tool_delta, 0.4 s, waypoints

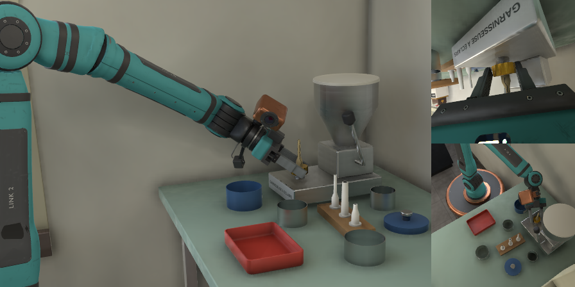R 184 425 1322, 80 57 -17, 21 0 98, 45. Camera 495, -1 26 97, 100 5 0

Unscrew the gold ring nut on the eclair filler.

R502508496500500500498
